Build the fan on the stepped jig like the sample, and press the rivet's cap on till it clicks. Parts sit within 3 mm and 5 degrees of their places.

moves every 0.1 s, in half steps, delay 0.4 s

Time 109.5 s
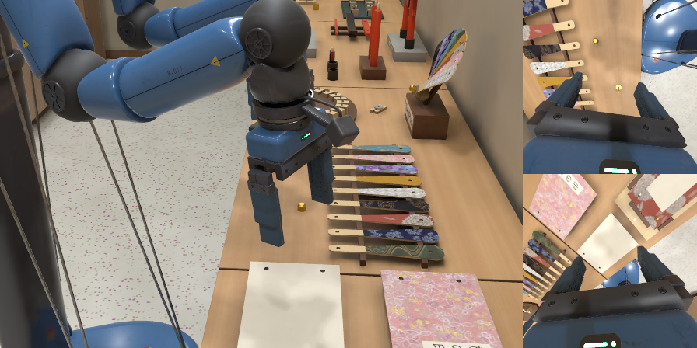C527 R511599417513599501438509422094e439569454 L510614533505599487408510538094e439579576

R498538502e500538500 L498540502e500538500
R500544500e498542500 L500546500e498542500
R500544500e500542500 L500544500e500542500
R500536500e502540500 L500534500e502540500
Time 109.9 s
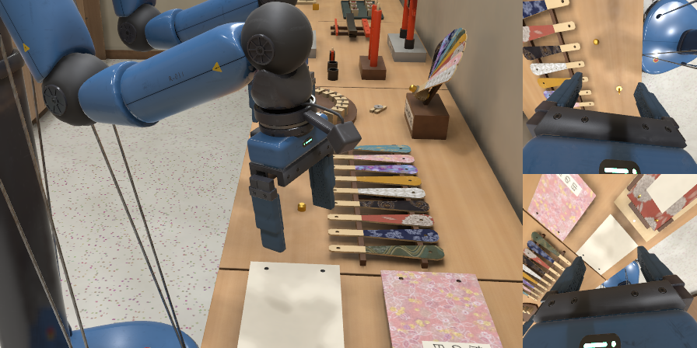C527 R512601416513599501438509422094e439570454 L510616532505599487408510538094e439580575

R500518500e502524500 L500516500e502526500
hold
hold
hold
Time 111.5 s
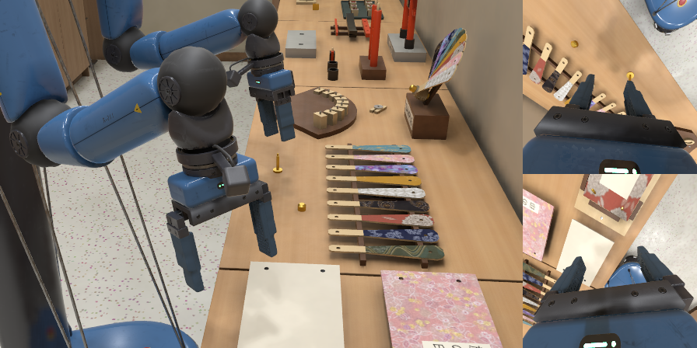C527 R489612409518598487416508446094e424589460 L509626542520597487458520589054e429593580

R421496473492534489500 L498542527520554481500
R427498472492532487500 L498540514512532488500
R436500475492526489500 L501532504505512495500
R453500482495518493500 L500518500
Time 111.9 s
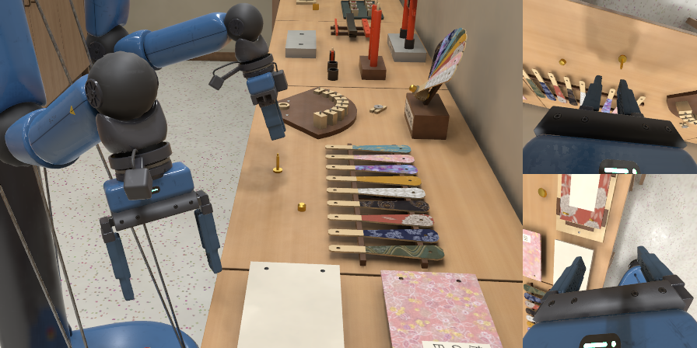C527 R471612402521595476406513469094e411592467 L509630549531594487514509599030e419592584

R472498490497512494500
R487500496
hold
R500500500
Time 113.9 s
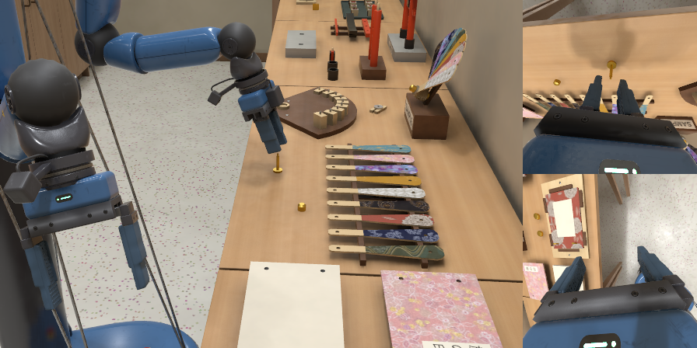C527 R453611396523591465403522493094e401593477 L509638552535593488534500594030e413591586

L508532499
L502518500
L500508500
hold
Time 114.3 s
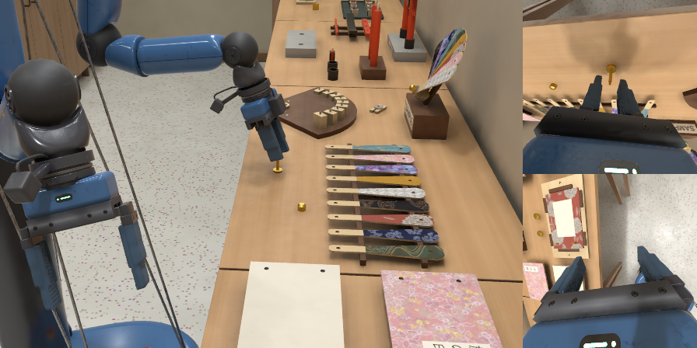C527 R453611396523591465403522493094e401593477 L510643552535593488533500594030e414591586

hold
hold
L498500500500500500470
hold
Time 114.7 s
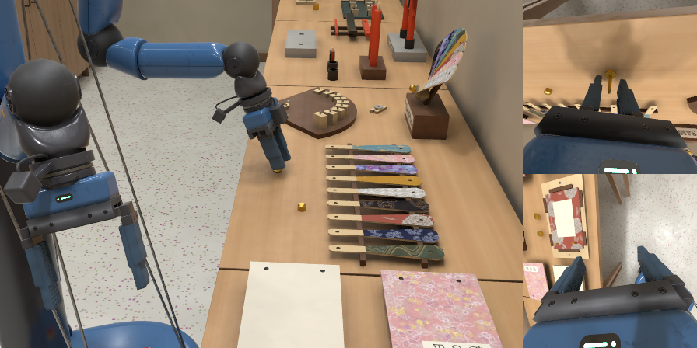C527 R453611396523591465403522493094e401593477 L511647552536592488533500594030e414591586

hold
hold
hold
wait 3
L500488500
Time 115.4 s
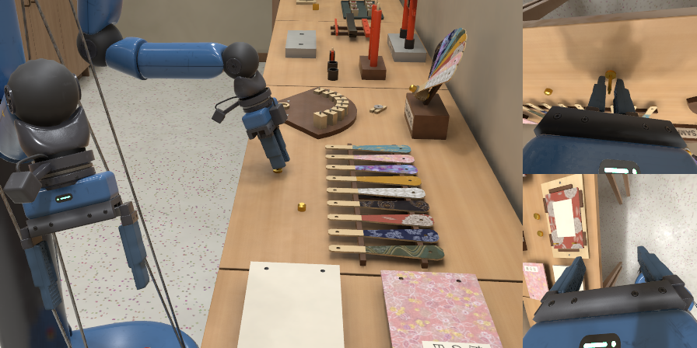C527 R453611396523591465403522493094e401593477 L511647552536592488533500594011e414591586

L500470500
L501446508500498500500
L503422520500494500500
L505428546500484500500
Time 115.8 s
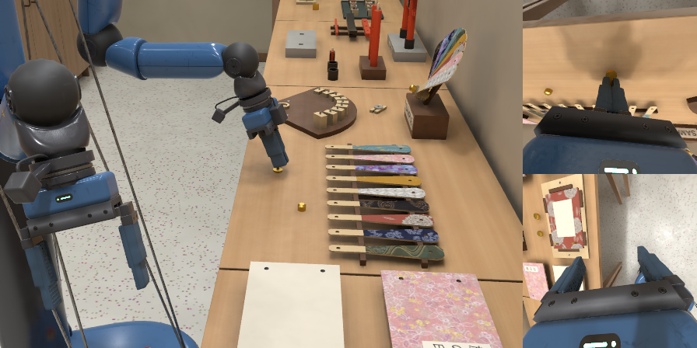C527 R453611396523591465403522493094e401593477 L511647552536592488533500594004e414591586

L505460580500474500500
L507488604500466500500
L508498612500464500500
L508500612502462500500
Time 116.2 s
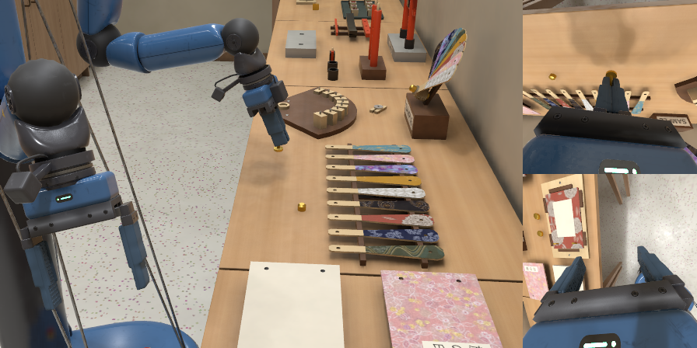C527 R453611396523591465403522493094e401593477 L511633555537592489529500596004e414591585

L510500612502462500500
L510500610502464500500
L508502612502464500500
L506502612502462500500
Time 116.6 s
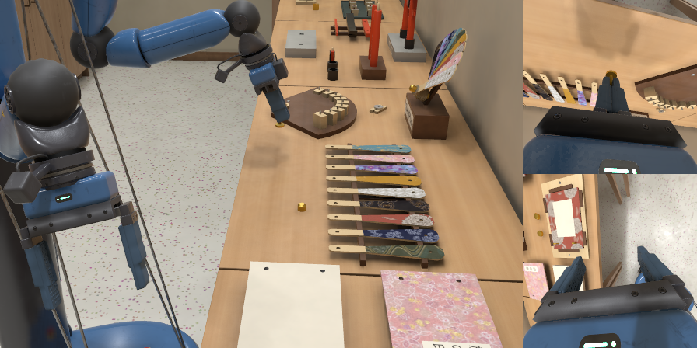C527 R453611396523591465403522493094e401593477 L513630578538592497505501600004e412591581

L506500612502462502500
L506502612502462502500
L508504612500464500500
L507514604502470500500
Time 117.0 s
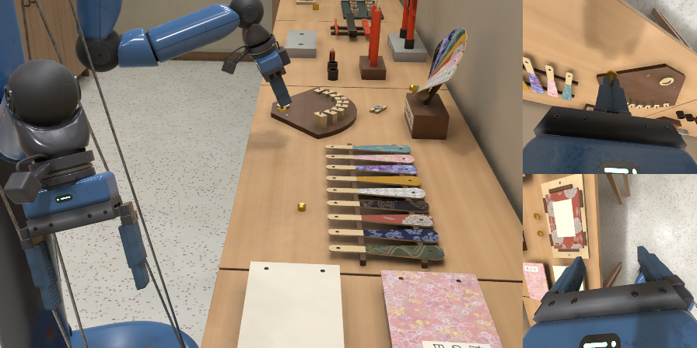C527 R453611395523591465403522493094e401593477 L515630602537592508477501597004e416592577

L505530588502478500500
L503536566502486500500
L504530542
L503520520
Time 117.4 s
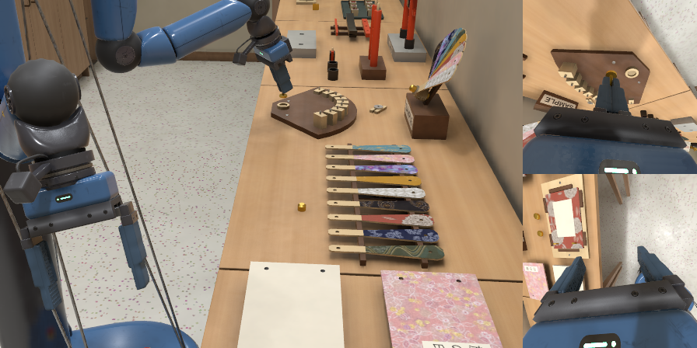C527 R453611396523591465403522493094e401593477 L516631626533593518452500588004e426593579

L501508506500500500500
hold
hold
hold
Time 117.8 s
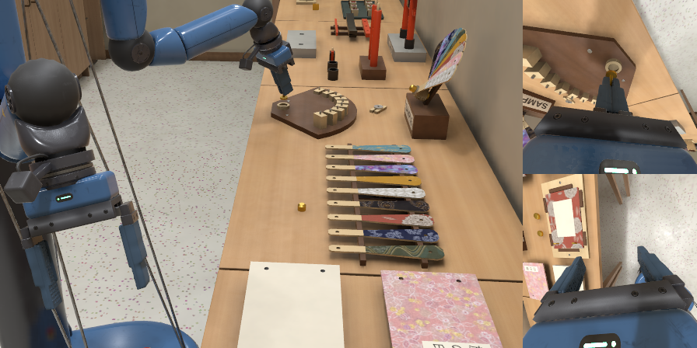C527 R454611396523591465403522493094e401593477 L517638638532592521445500583004e431593582

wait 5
L498504500
L498508500
L498510500
L498510500
hold
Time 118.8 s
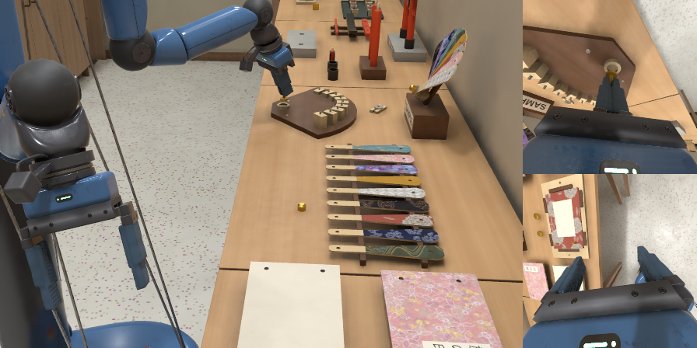C527 R453611396523591465403522493094e401593477 L517639639532592521445500583004e432593582

hold
hold
hold
hold
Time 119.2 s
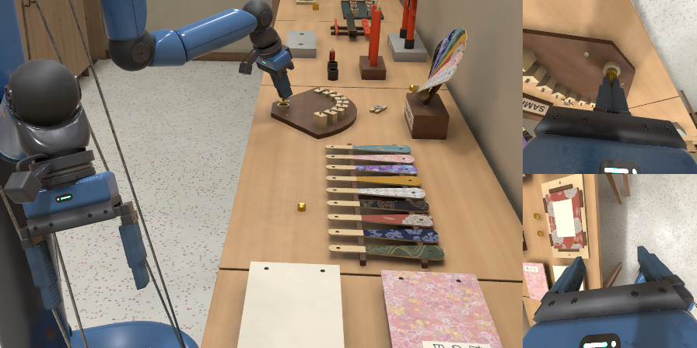C527 R453611396523591465403522493094e401593477 L516641639532593521445500583004e431593582

hold
hold
L500504502
L500508502
L500510500
L500510500
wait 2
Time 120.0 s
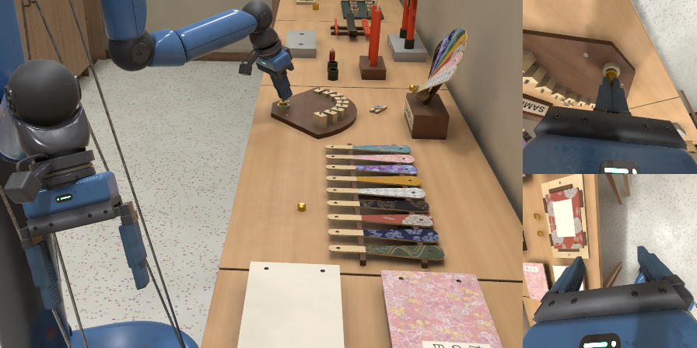C527 R453611396523591465403522493094e401593477 L516641639532592521445500583004e431593582

hold
L500500500500500500532
hold
hold
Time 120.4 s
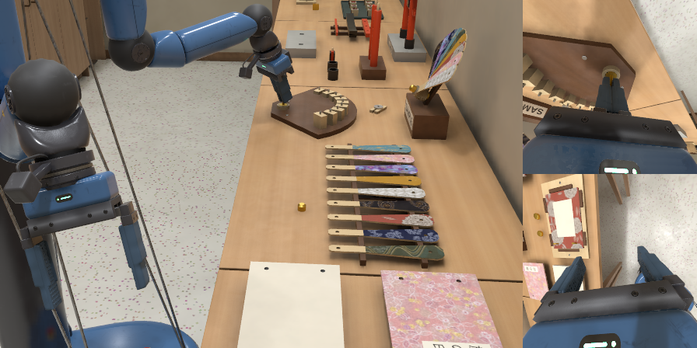C527 R453611396523591465403522493094e401593477 L516643639532592521445500583004e431593582

hold
hold
hold
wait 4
L500490500
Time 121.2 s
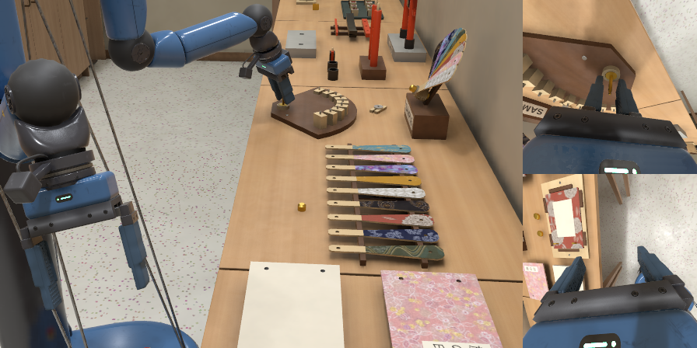C527 R453611396523591465403522493094e401593477 L516643639532592521445500583033e431593582

L500472500
L501448494
L504424483500502500500
L508432460500506500500
L516470427500512500500
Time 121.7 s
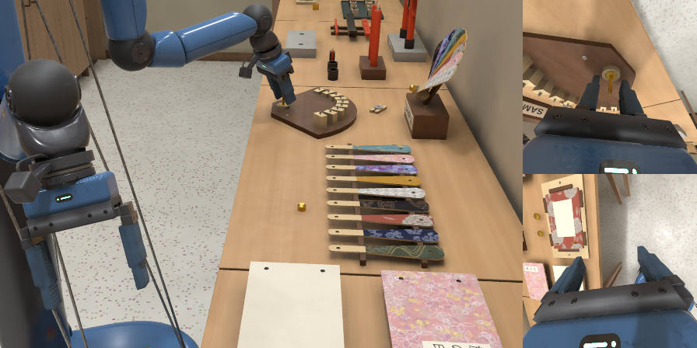C527 R453611396523591465403522493094e401593477 L516642639532592521445500583036e431593582

L519498404500514500500
L519508396500516500500
L521510396500516500500
L522512400500516498500
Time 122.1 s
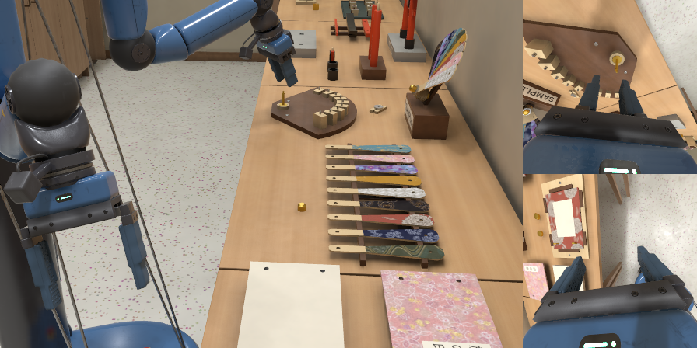C527 R453611396523591465403522493094e401593477 L517629634532592521447500585036e432593582

L522512398498516498500
L522512398498516500500
L522510398500516500500
L522510398500516498500
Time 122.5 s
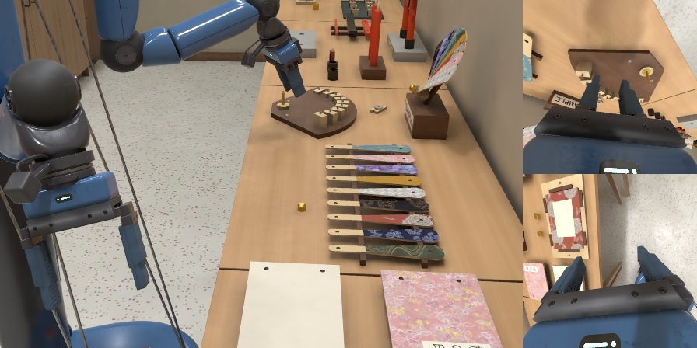C527 R453611396523591465403522493094e401593477 L521629615534592518455499589036e427593580

L522510398498516498500
L520510398498516500500
L522512398498516500500
L522510398498516500500
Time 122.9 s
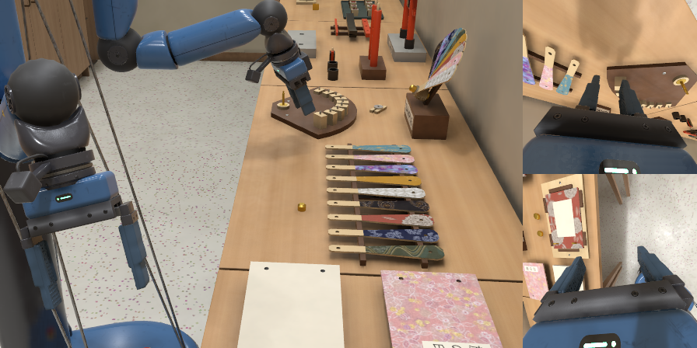C527 R453611396523591465403522493094e401593477 L526632590536592514467499595036e426593580

L522510400500516500500
L522510398500516498500
L522510398498516498500
L520510398498516500500
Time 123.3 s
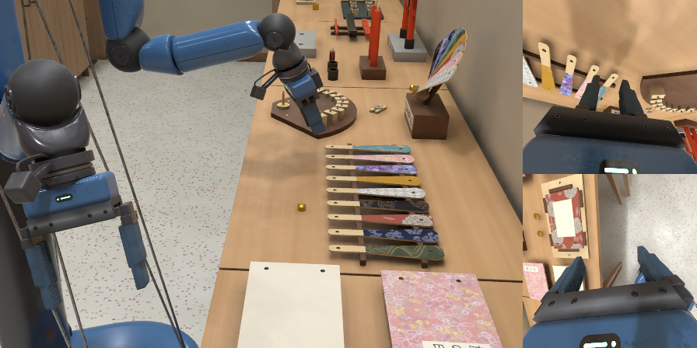C527 R453611396523591465403522493094e401593477 L531634567538592509479499598036e431593580

L520510398498516500500
L522508398498516500500
L520508402500516500500
L518508413500514498500
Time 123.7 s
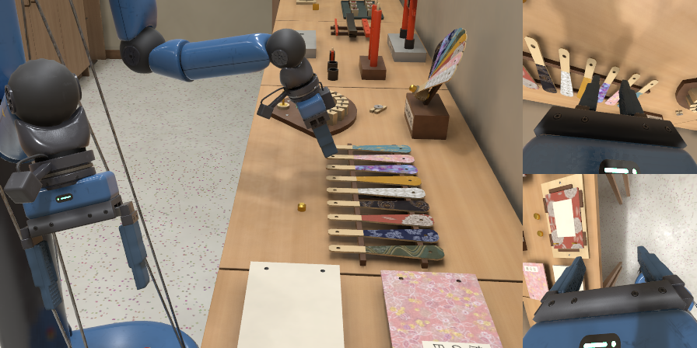C527 R454611396523591465403522493094e401593477 L535637548539592505489499599036e440592576

L512506432498510498500
L508504454498508500500
L505502475
hold
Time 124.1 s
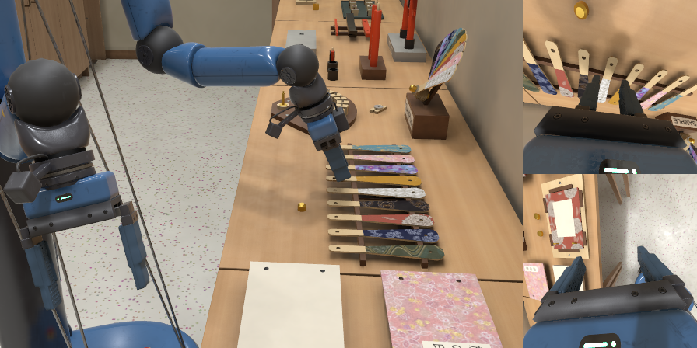C527 R453611396523591465403522493094e401593477 L540639523540592500502499600036e450589567

hold
hold
hold
hold
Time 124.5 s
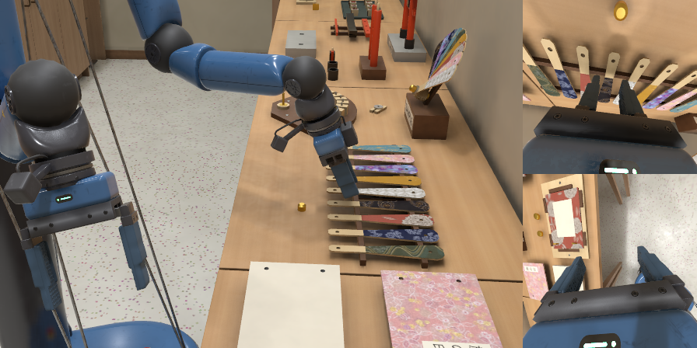C527 R453611395523591465403522493094e401593477 L542640511540592497508500600036e455587561

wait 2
L504516501
L508532501
L508534501
L504526501
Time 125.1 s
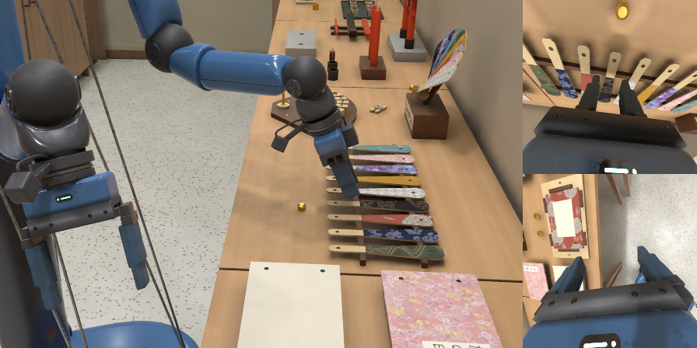C527 R453611396523591465403522493094e401593477 L542640511540592497508500600036e455587561

L502514500
hold
hold
hold
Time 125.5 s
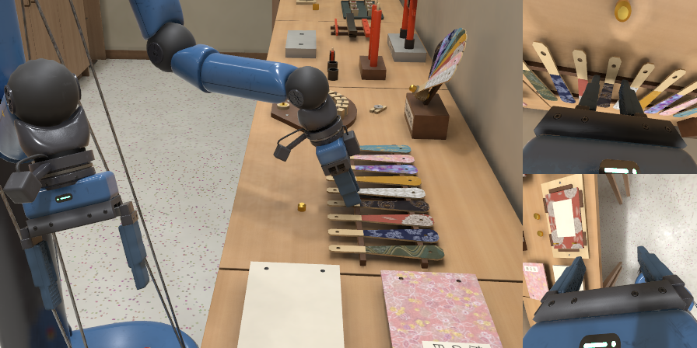C527 R453611396523591465403522493094e401593477 L543646512540592497508500600036e456586561

L498500500500500500464
hold
hold
hold
hold
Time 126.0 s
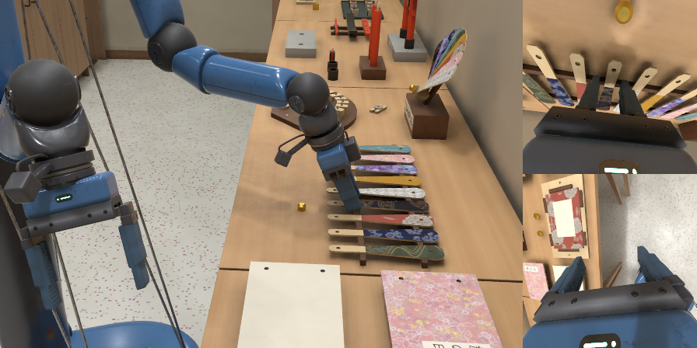C527 R453611396523591465403522493094e401593477 L544648512540592497508500600036e456586561

hold
L500488500
L500470500
L499446508500498500500
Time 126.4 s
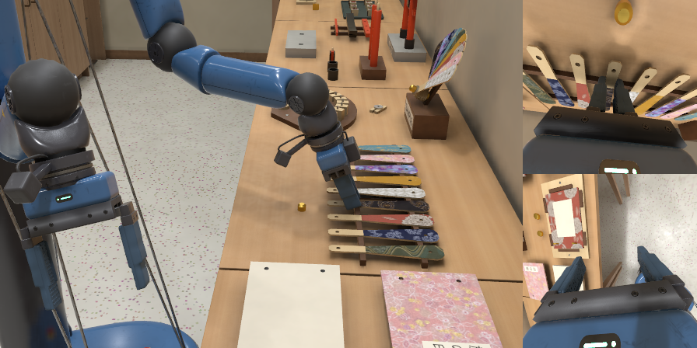C527 R453611396523591465403522493094e401593477 L543648512540592497508500600017e456586561

L497422521500496500500
L492426544500490500500
L487454577500484500500
L484478599500482500500
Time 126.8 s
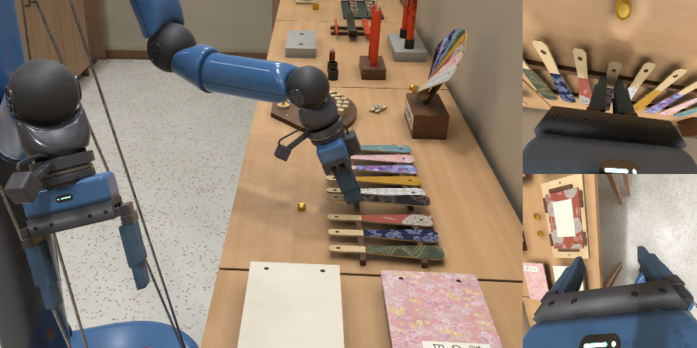C527 R454611396523591465403522493094e401593477 L543643512540592497508500600017e456586561

L483494606502480500500
L481500606502478500500
L481502606500478500500
L481502608500478500500
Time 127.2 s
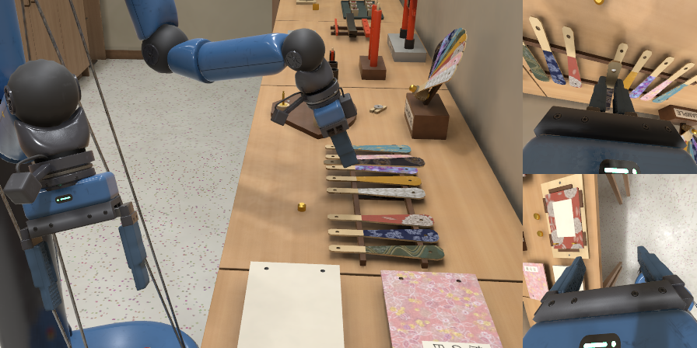C527 R453611395523591465403522493094e401593477 L541630524540592500499501600017e452588565

L483500606502480500500
L483500606502480500500
L481502606502478500500
L481502606502478500500
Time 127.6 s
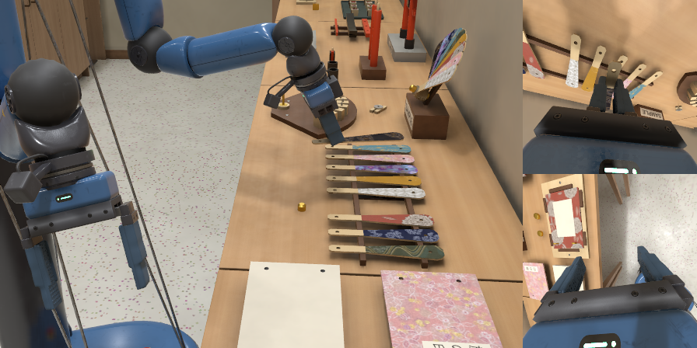C527 R454611396523591465403522493094e402593477 L537630548540592506483501599017e443591574

L481500606500478502500
L481500606500478502500
L481500606502480500500
L483500606502480500500
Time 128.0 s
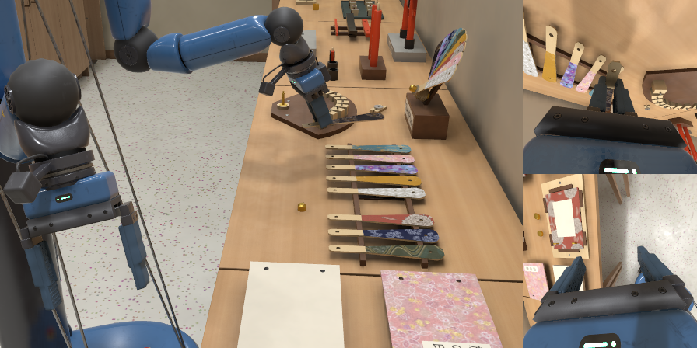C527 R453611396523591465403522493094e401593477 L533630571538592512468500595017e435592579

L481500606502478500500
L481500606502478500500
L483502606502480500500
L483502606500480500500
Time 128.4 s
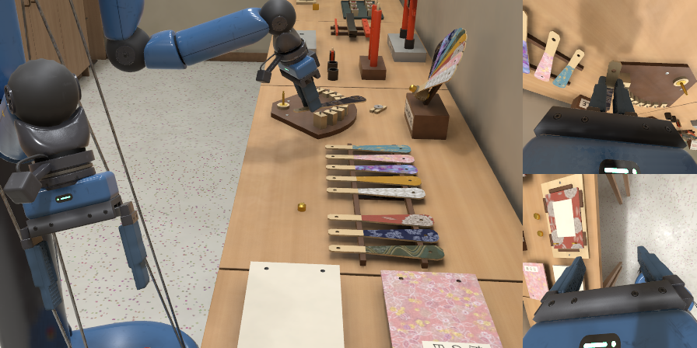C527 R453611396523591465403522493094e401593477 L530630592536592517455500589017e431593580

L481500606500478500500
L482498602502480500500
L485500593502482502500
L488500574502484502500
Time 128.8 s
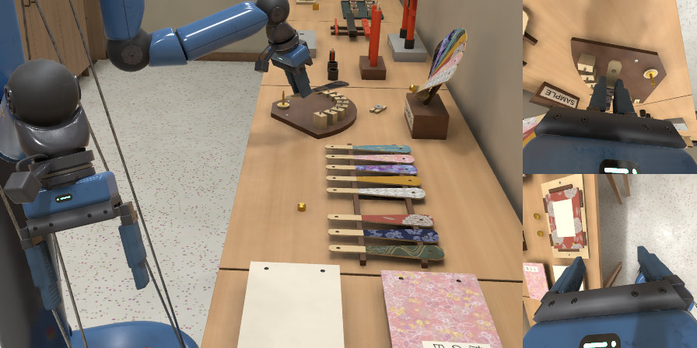C527 R453611396523591465403522493094e401593477 L525630618532592524440500580017e431593581

L491500550500490500500
L495498525500496500500
L499500508502498500500
hold
